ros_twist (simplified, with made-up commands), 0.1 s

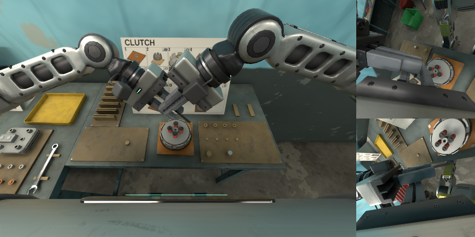R 301 29 240, -10 69 -72, -28 -71 -64, 4. L 315 8 204, -25 -72 -64, -13 69 -72, 22. Base. Head 0 57. Camera 110 0 490, 54 0 -84, 0 -100 0

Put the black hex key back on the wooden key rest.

right_twist: {linear: {x: 0.000, y: 0.000, z: 0.000}, angular: {x: 0.00, y: 0.00, z: 0.00}}
right_gripper: {position: 0.000}
left_twist: {linear: {x: 0.021, y: 0.052, z: 0.046}, angular: {x: 0.00, y: 0.00, z: 0.00}}
left_gripper: {position: 0.022}
cmd_vel: {linear: {x: 0.000, y: 0.000}, angular: {z: 0.00}}
head: {pan: 0.00, tilt: 0.00}
